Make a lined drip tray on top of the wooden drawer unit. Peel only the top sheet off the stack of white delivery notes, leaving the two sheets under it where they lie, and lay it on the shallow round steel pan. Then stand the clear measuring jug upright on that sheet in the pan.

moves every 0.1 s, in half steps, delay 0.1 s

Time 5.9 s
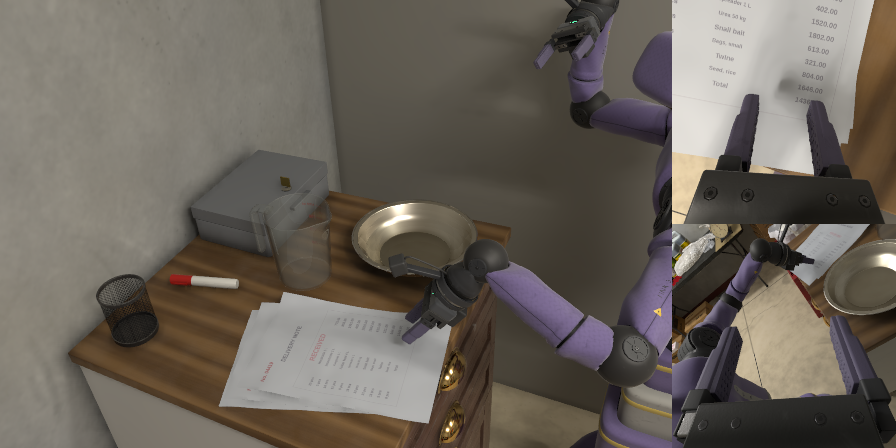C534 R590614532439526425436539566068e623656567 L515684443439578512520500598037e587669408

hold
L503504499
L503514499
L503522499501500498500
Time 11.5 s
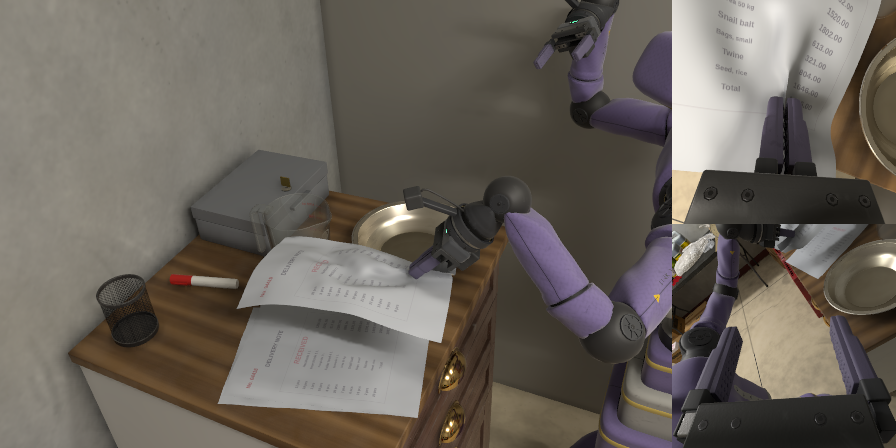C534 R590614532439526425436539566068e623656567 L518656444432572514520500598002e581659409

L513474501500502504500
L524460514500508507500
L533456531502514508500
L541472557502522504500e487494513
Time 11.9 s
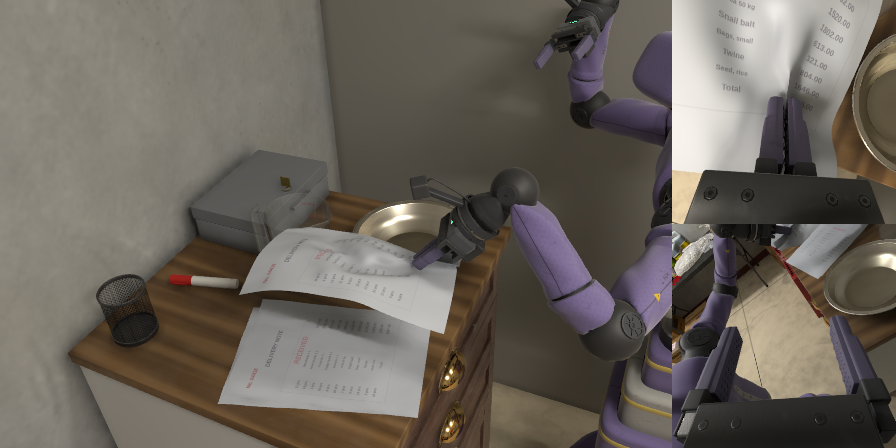C534 R590614531439526425436539566068e623656567 L521649447429569517524500597002e580657410

L544492578500532500500e482498522
L545502588498536499500e478502524
L547506589499536497500e477502526
L549504590501536498500
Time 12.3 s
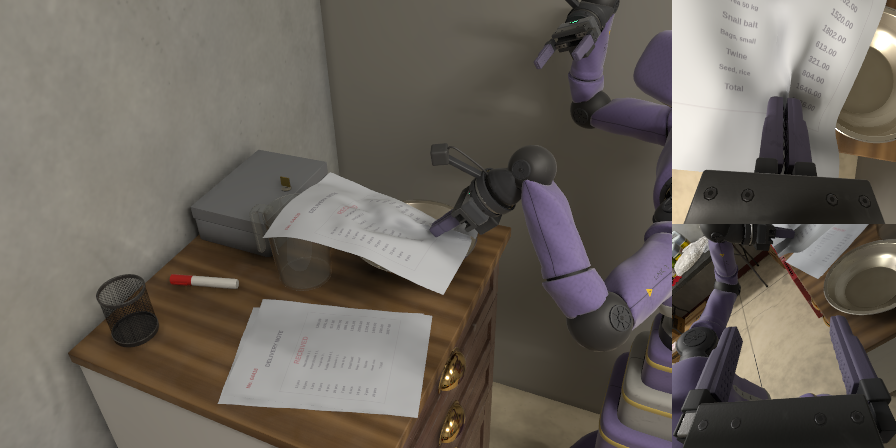C534 R590614532439526425436539566068e623656567 L530648463435569532545501589002e576656414

L549504590501536498500
L546514586498534496500e476506539
L542524579498532496500e483502536
L532534559497526493500e489512526
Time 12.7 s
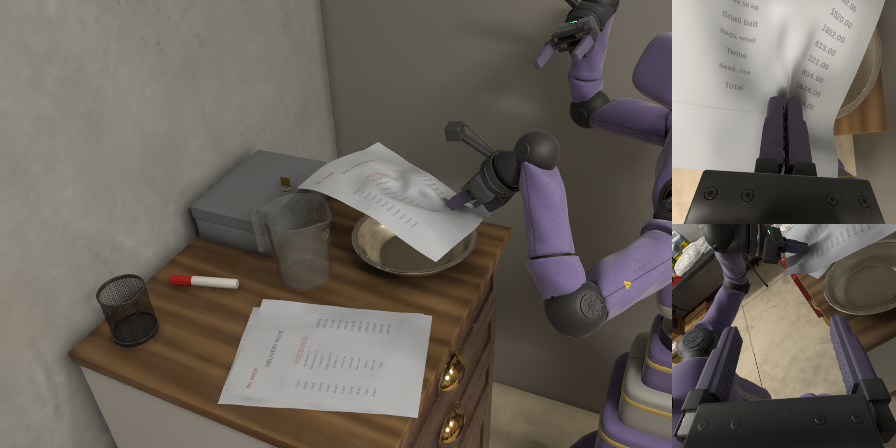C534 R590614532439526425436539566068e623656567 L539650482446570546566501575002e571657423

L523542539495518492500
L515548525494510494500
L508552514494506494500
L503554507492504493500
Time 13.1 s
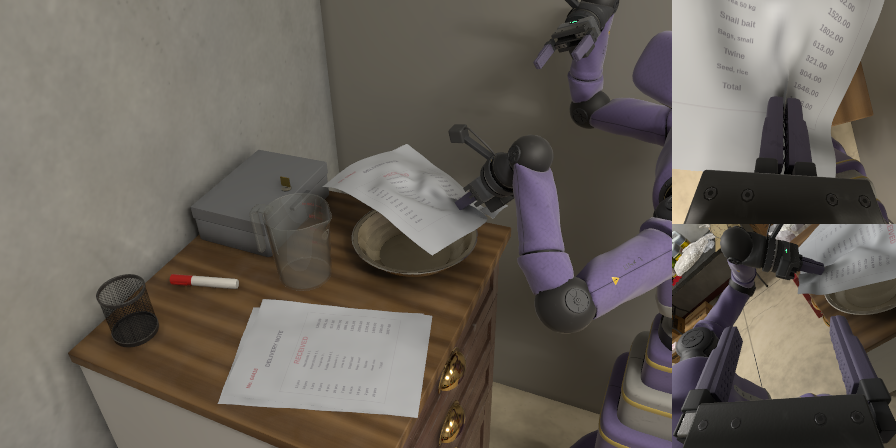C534 R590614532439526425436539566068e623656567 L543660490455574549575501567002e571661424

L502554501492502493500
L500554500494500494500
L498552499494500494500
L499542497493500496500
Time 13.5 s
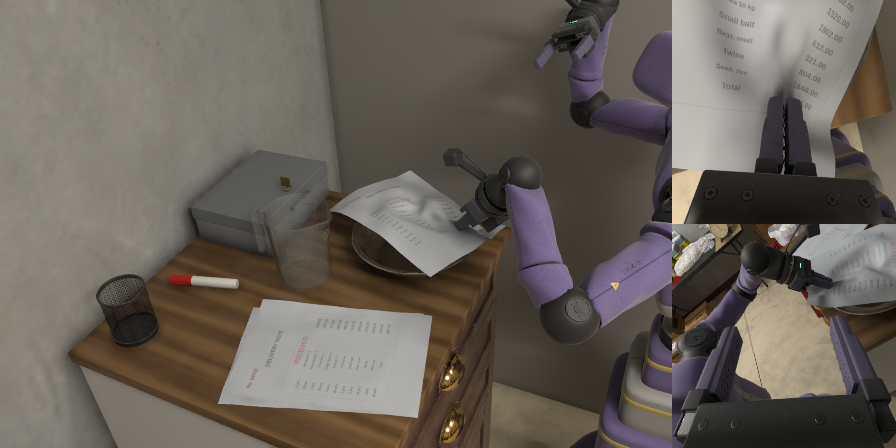C534 R590614532439526425436539566068e623656567 L542673491460579546575500566002e573665423

L501528498495500497500
L503514499
hold
hold
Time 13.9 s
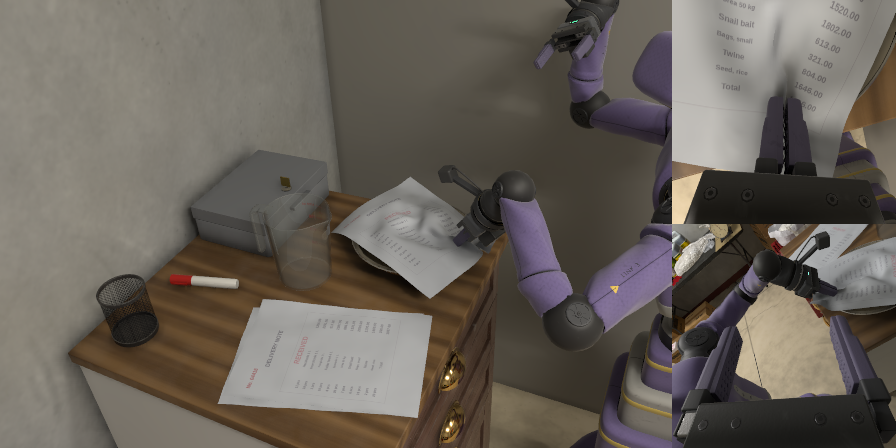C534 R590614532439526425436539566068e623656567 L542678491462581544575500566002e574667423

hold
hold
hold
L503500499500500500535
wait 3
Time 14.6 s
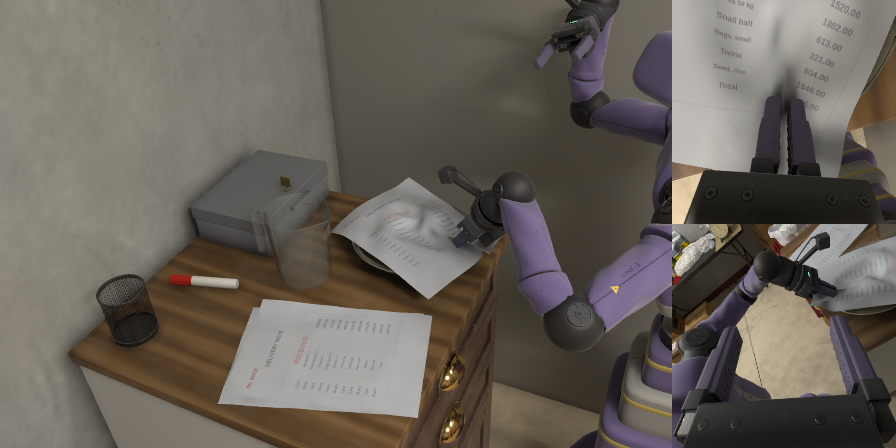C534 R590614532439526425436539566068e623656567 L542678491462581544575500566020e574667423

hold
hold
L503492499
L504482498
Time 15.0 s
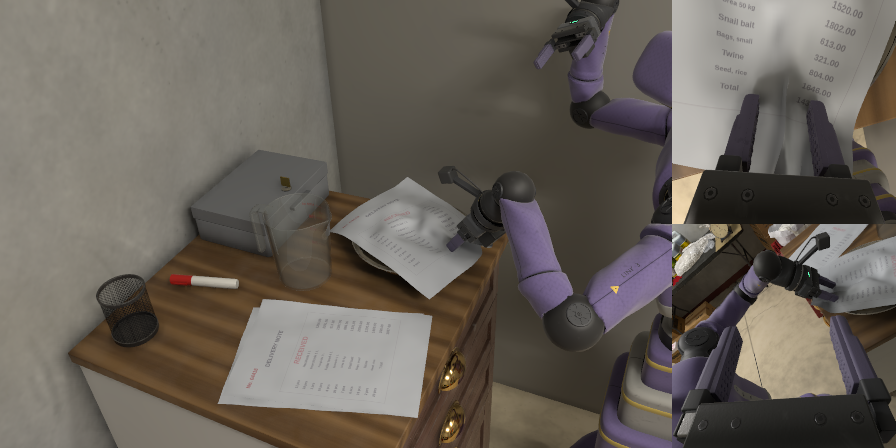C534 R590614532439526425436539566068e623656567 L542678491462581544575500566037e573666423

L504468498
L504452498
L497442498504498505503
L481438500510498511500
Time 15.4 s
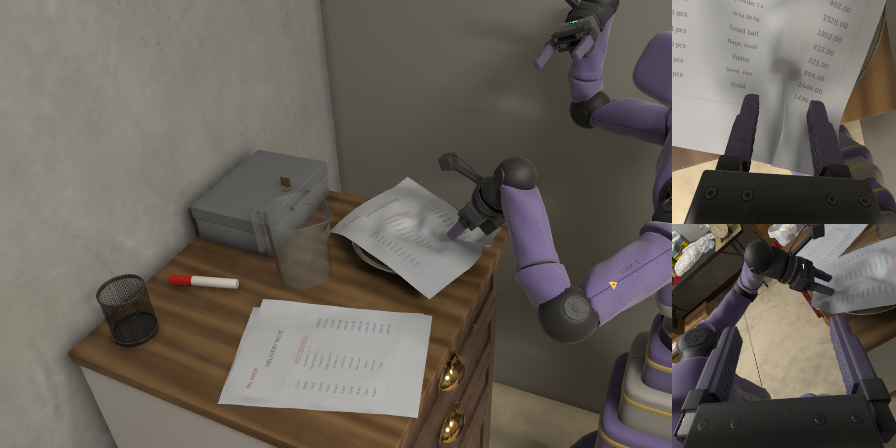C534 R590614532439526425436539566068e623656567 L542668490460580545575500566037e571663425

L462442505515496514505
L447450510519494519500
L435454515522492522503
L430456516523492523500
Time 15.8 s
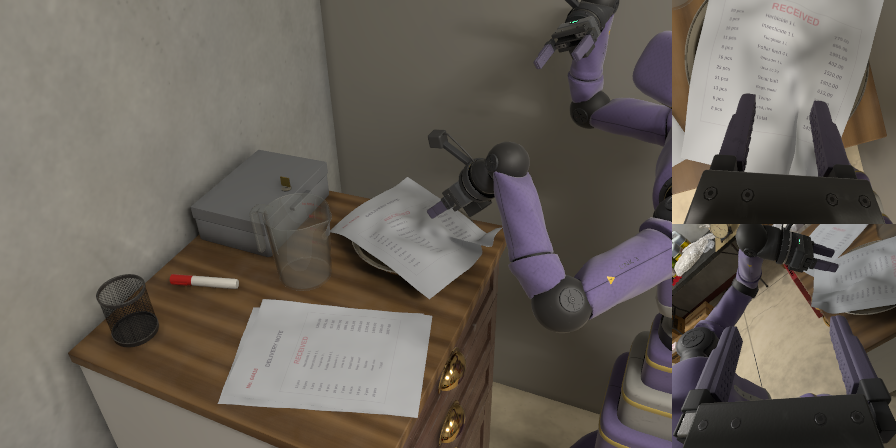C534 R590614532439526425436539566068e623656567 L530657492449568553572501569045e570661427

L425458516523490523500
L420458517522486525500
L413462520521482524500
L410466521515478521500
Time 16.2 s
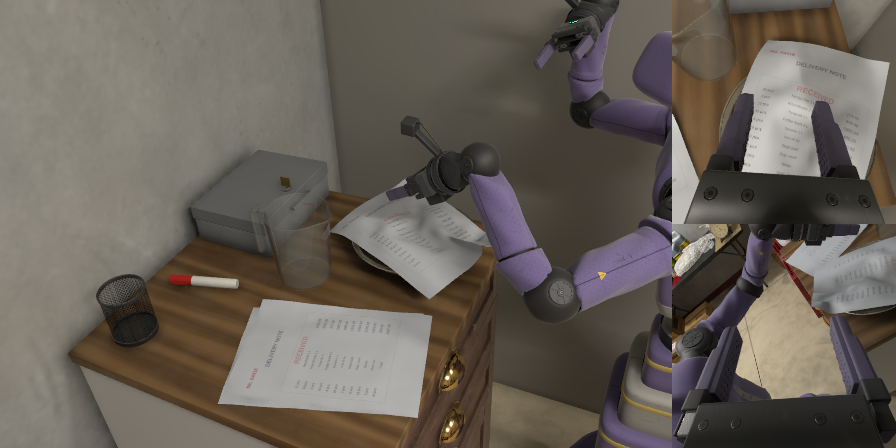C534 R590614532439526425436539566068e623656567 L511648496434549557565500576045e567661434

L410476521511478516500
L410490518506482513500
L416504515501488510500
L430516512497494505500
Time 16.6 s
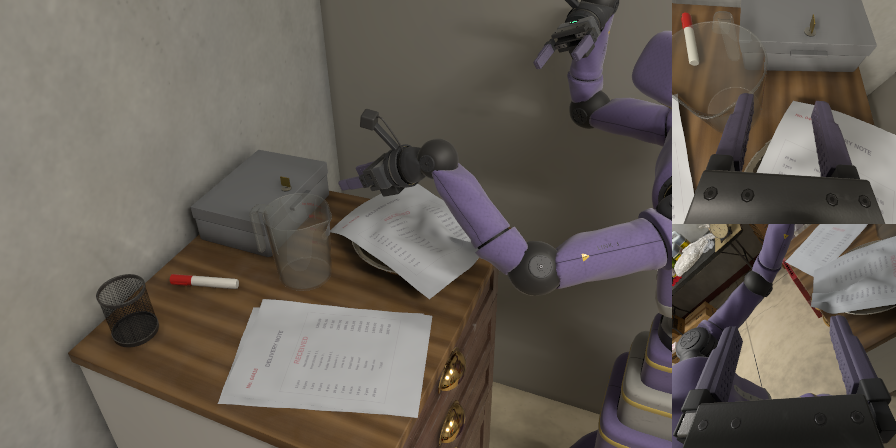C534 R590614532439526425436539566068e623656567 L491646501423540550555502583045e564657447

L448520509493496503500
L469518505495498501500
L486512501496500500500
hold
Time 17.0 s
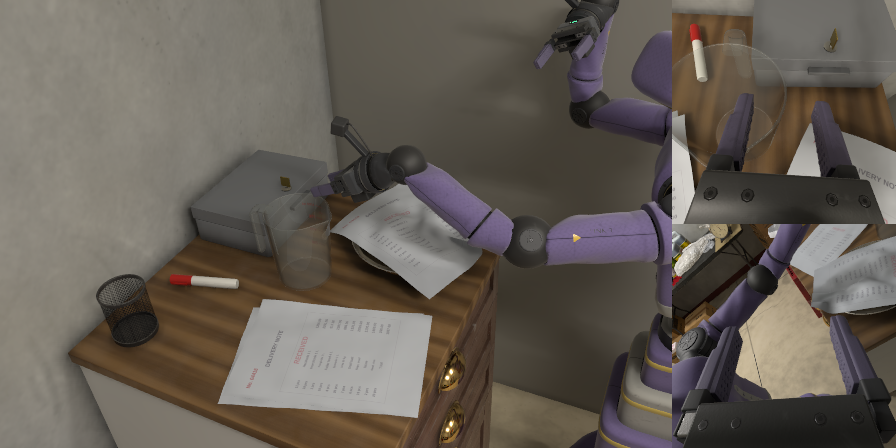C534 R590614532439526425436539566068e623656567 L482649502423542548555505584045e564652454

L504502498
hold
hold
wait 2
L508498498
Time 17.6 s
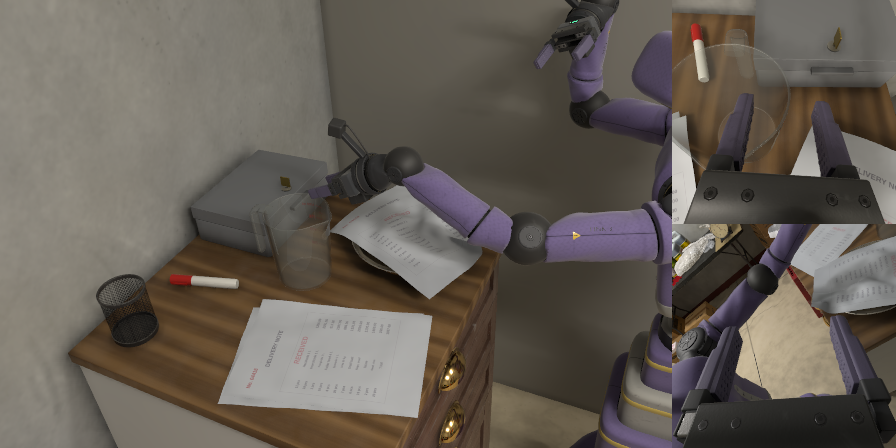C534 R590614532439526425436539566068e623656567 L481650502423542547554505584045e564652454

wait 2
L505500499
hold
L505500499
L501508503
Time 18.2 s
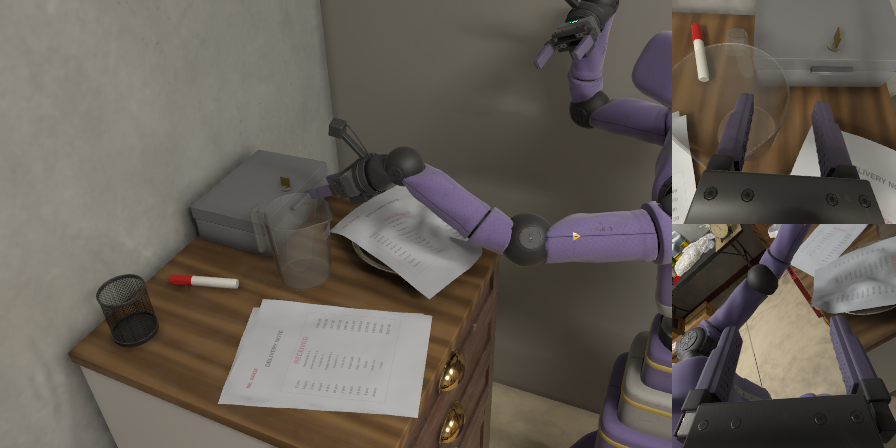C534 R590614532439526425436539566068e623656567 L482650502423542547554505584045e564652454

L493518508
L489526510
L490530513
L494526510499500502500
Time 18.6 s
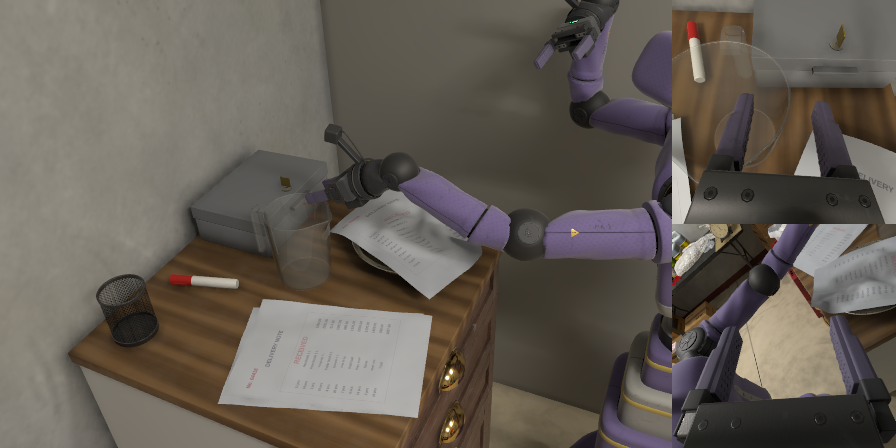C534 R590614532439526425436539566068e623656567 L479654503423543548554505584045e564652457

L500522504
L505512499
L508502498
hold
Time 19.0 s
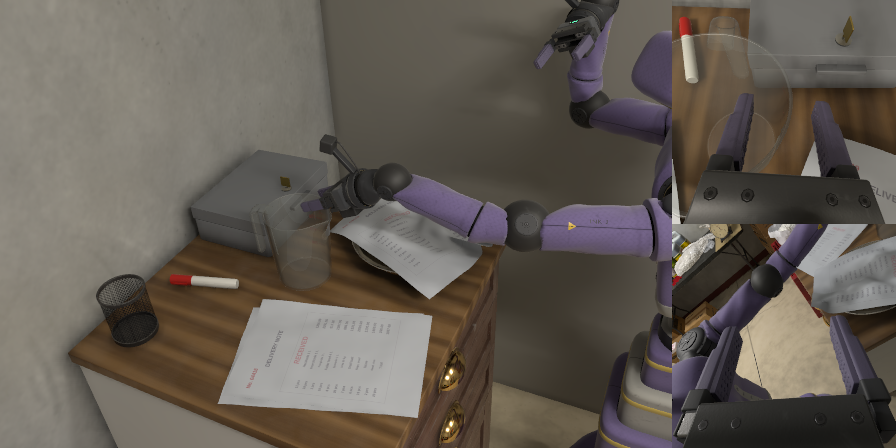C534 R590614532439526425436539566068e623656567 L477659505423542547555506584045e565651461

L509500496500500500460
L509500496500500500460
L508498498500500500460
L510498499500500500472
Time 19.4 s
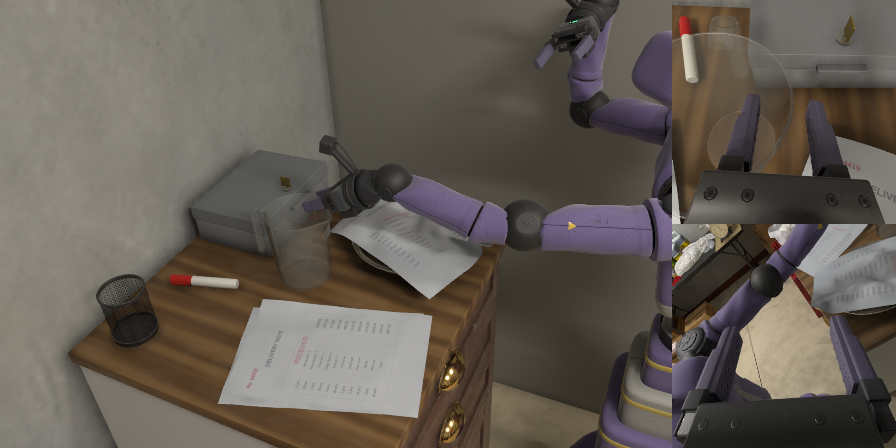C534 R591614532439526425436539566068e623656567 L476659505423542547554506584021e565650462

hold
hold
hold
hold
L512488496
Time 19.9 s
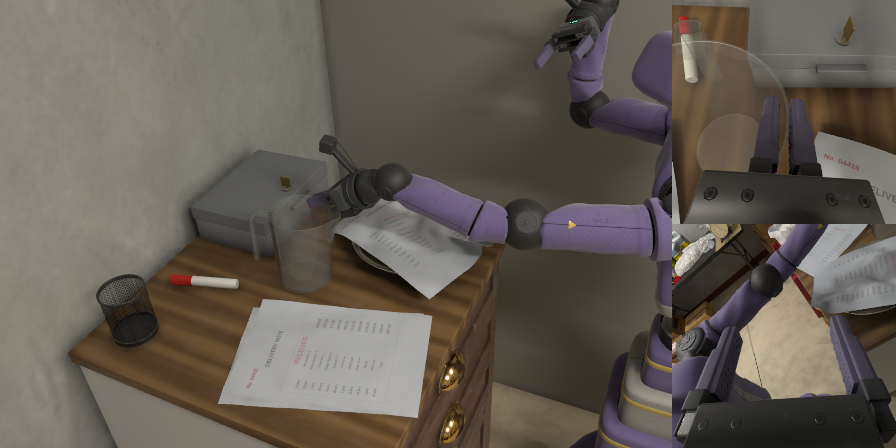C534 R590614532439526425436539566068e623656567 L477659505423543547554506584007e565650462

L517476494502500501500
L523460493502500501500
L529450490501500498500
L535438488502500497500
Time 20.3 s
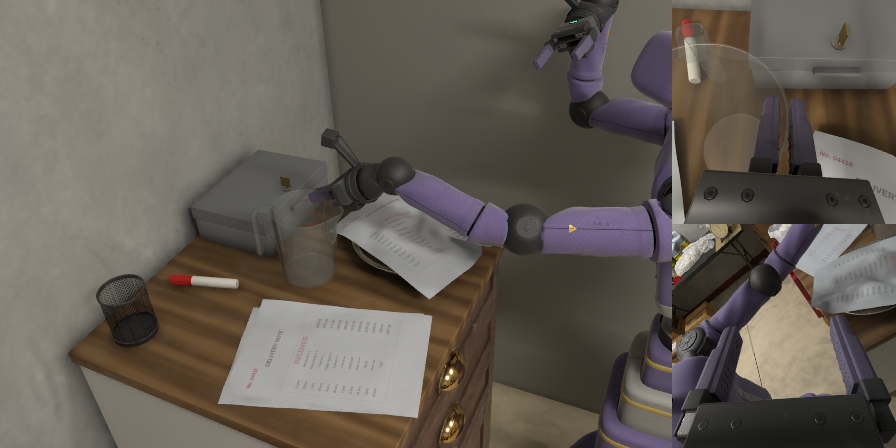C534 R590614532439526425436539566068e623656567 L479653504423543547554505584007e564650457

L542428488503502495500
L552426491503504495500
L561432499501504494500
L576450513502508497500
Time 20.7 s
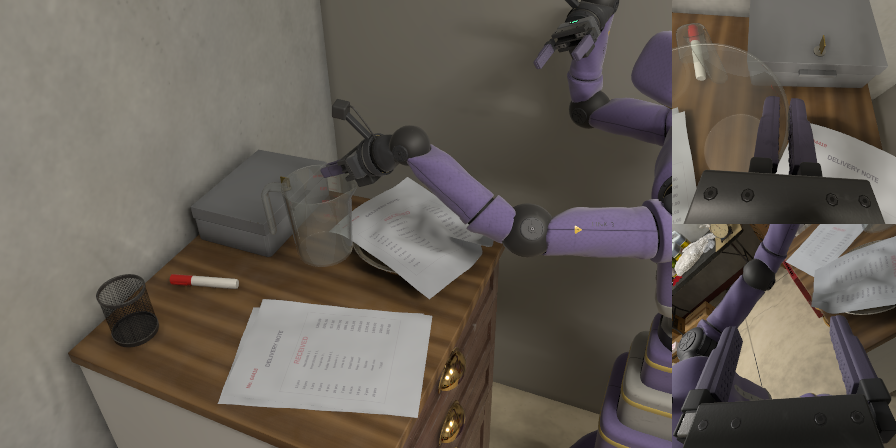C534 R590614532439526425436539566068e623656567 L488638502426545549555501583007e564646453

L591470524501512498500
L595486531500514500500
L596494534500514500500
L595498536500514500500e500522507
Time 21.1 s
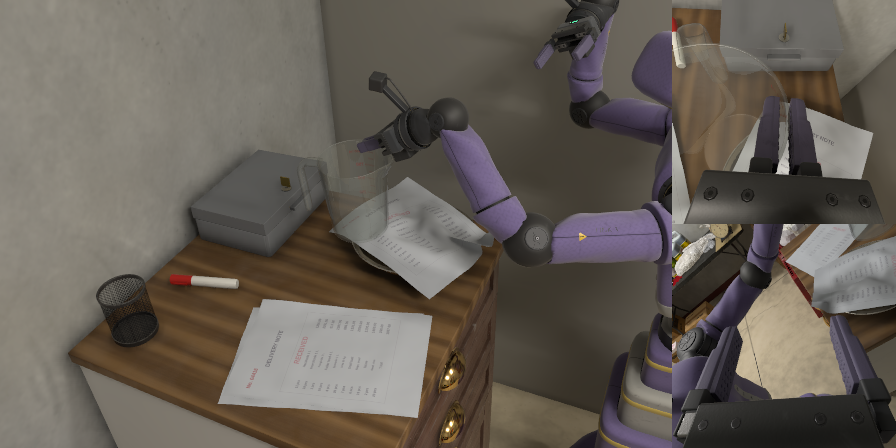C534 R590614532439526425436539566068e623656567 L507633508430546555561499579007e564650448

L592502534500514500500
L579512528500512500500
L562522521500508500500
L541524513
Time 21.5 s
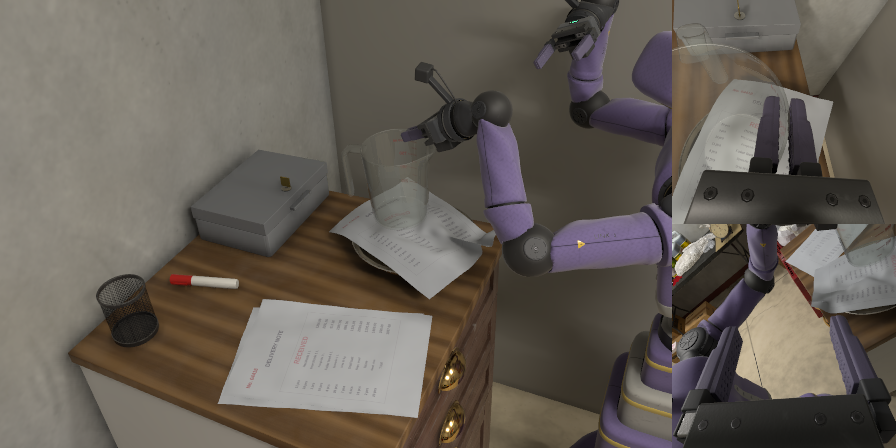C534 R591614532439526425436539566068e623656567 L525635514435546560567499574007e564655449

L525520505
L512510500
L505502499
hold
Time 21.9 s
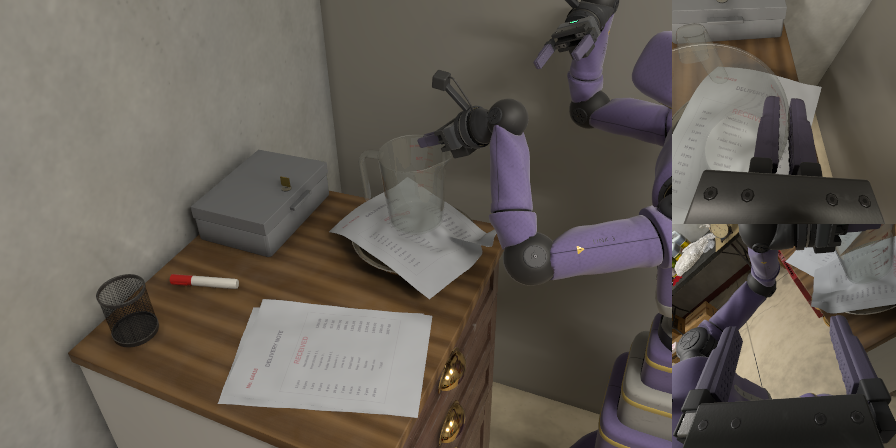C534 R590614532439526425436539566068e623656567 L530639516435546561568499573007e564657448

hold
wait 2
L500498500
L498496499
hold
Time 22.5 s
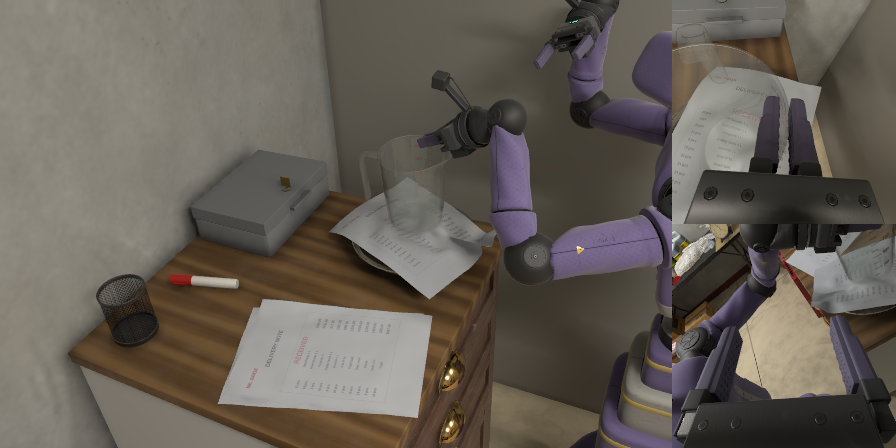C534 R591614532439526425436539566068e623656567 L529639516436546561568499573007e564657448

hold
hold
L503510499497500501500
L503522499496500502500
L503530499493500503500
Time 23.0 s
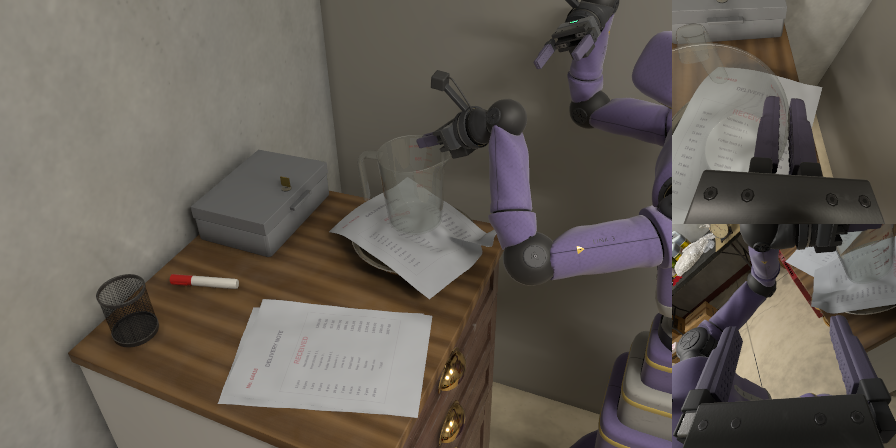C534 R591614532439526425436539566068e623656567 L529641516435547560568500573007e565658448

L503536499493500503500
L503538499496500502500
L503540499
L503538499
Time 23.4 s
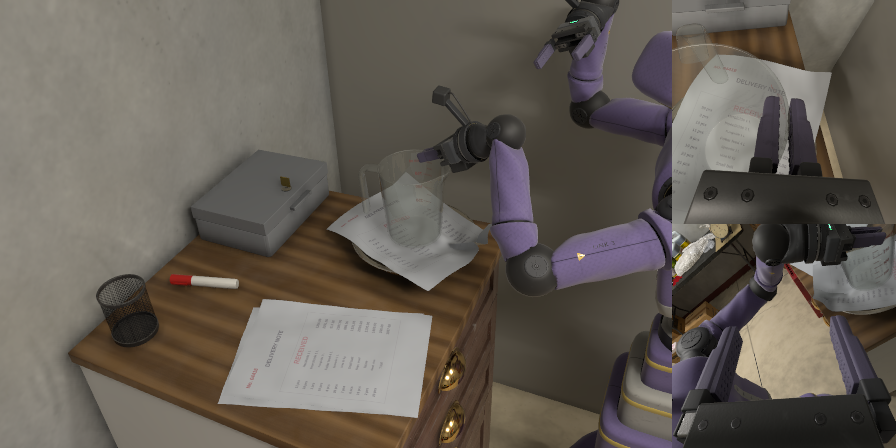C534 R591614532439526425436539566068e623656567 L529649516434548559568504573007e566663446

L504532498
L504524498
L503518499
L501516498
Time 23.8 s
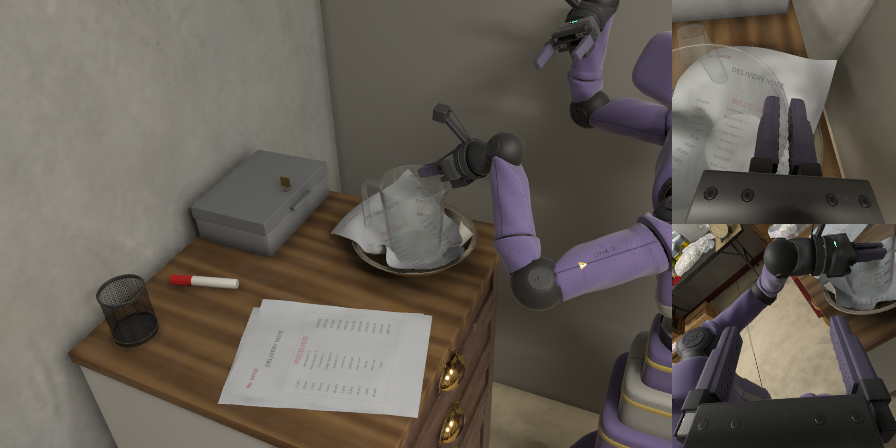C534 R591614532439526425436539566068e623656567 L529656516435548559568504573007e567667444

L501514498
L501510498
hold
hold
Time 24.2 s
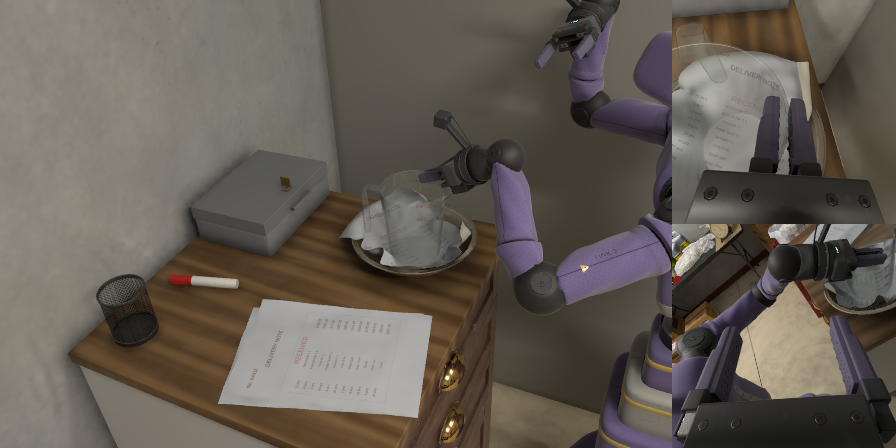C534 R591614532439526425436539566068e623656567 L529658516434547558568504573007e567668443

hold
hold
L501498498500500500500
hold
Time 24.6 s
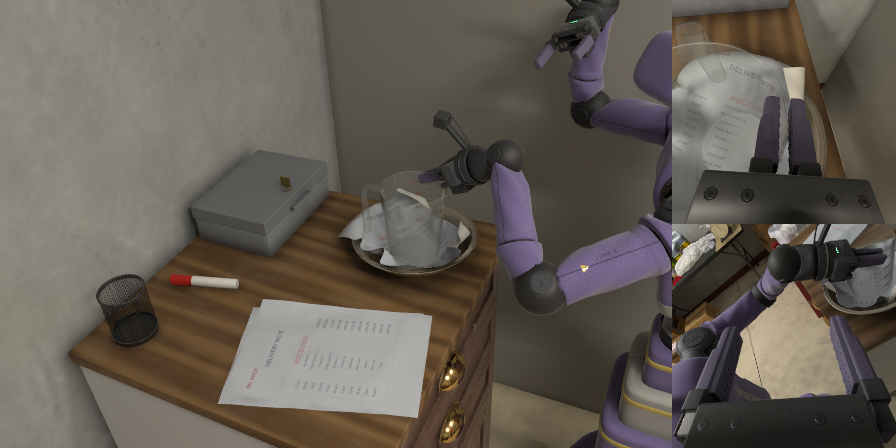C534 R591614532439526425436539566068e623656567 L529658516434548558568504573007e567668443

hold
hold
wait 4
L503498499500500500531
hold
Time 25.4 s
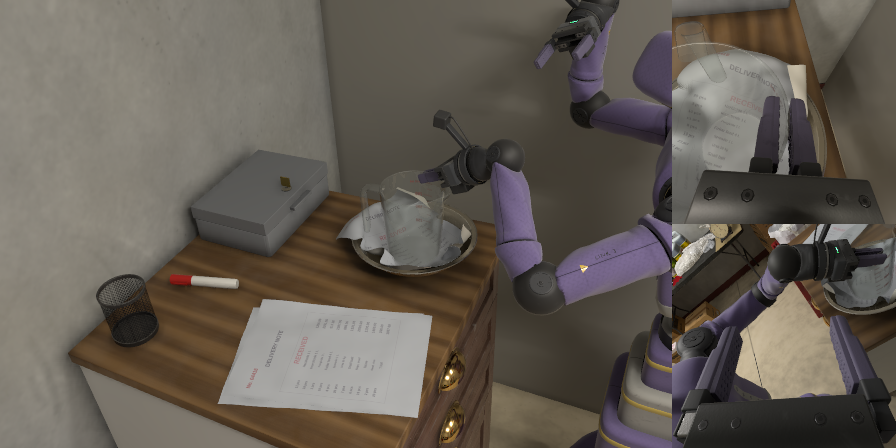C534 R591614532439526425436539566068e623656567 L529658516434548558568504573011e567668443

hold
hold
L504498498
L505492496
